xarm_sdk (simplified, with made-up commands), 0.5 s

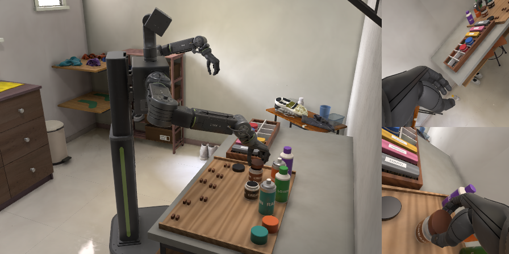R 436 -477 94, 0 0 -100, 97 26 0, 49, tips 13 9 105, 20 70 105, 5 71 105, -9 35 47, -18 35 43. L 429 331 273, 0 0 -100, -71 71 0, 15, tips 13 -25 105, 20 -53 105, 5 -54 105, -9 -34 55, -18 -33 50. Base. Camera -16 -1639 734, 15 92 -37, 99 -16 0
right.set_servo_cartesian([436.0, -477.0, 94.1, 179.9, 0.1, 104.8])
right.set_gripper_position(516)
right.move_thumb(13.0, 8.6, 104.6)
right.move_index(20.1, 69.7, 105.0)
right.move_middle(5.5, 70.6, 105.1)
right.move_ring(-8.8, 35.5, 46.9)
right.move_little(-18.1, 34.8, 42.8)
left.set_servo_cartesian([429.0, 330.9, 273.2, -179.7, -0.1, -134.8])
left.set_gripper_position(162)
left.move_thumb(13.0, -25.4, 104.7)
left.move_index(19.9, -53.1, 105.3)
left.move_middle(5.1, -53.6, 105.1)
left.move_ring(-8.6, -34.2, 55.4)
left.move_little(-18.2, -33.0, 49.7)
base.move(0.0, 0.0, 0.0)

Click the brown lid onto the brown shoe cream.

right.set_servo_cartesian([434.6, -477.5, 75.8, 179.9, 0.1, 104.8])
right.set_gripper_position(358)
right.move_thumb(13.7, 20.8, 103.5)
right.move_index(19.7, 64.3, 104.6)
right.move_middle(5.4, 63.6, 104.1)
right.move_ring(-8.5, 35.2, 47.0)
right.move_little(-17.1, 34.0, 43.5)
left.set_servo_cartesian([429.2, 330.8, 273.1, -179.7, -0.1, -134.8])
left.move_thumb(12.4, -24.9, 104.0)
left.move_index(20.1, -53.4, 105.3)
left.move_middle(5.0, -53.6, 105.1)
left.move_ring(-8.6, -34.3, 54.8)
left.move_little(-18.0, -33.1, 49.8)
